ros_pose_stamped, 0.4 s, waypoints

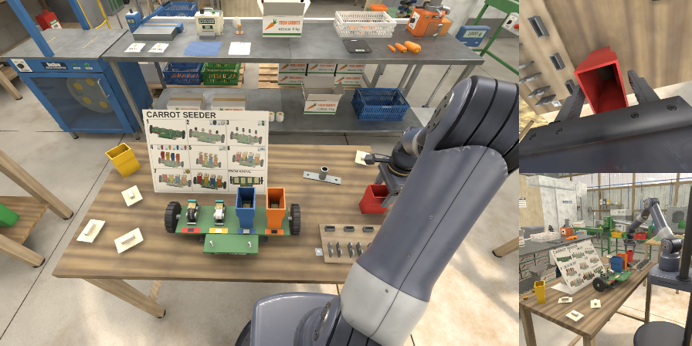R 473 -227 92, -1 1 -100, 100 2 -1, 70. Base. Camera 19 155 716, 65 2 -76, 4 -100 0
pose: {position: {x: 0.4731, y: -0.2266, z: 0.0922}, orientation: {x: -0.698, y: -0.716, z: 0.001, w: 0.006}}
gripper: {position: 0.0701}
base: {forward: 0.0000, left: 0.0000, turn_left: 0.000}

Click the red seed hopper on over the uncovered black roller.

pose: {position: {x: 0.4742, y: -0.2266, z: 0.0912}, orientation: {x: -0.698, y: -0.716, z: 0.004, w: 0.003}}
gripper: {position: 0.0301}
base: {forward: 0.0000, left: -0.0001, turn_left: 0.000}
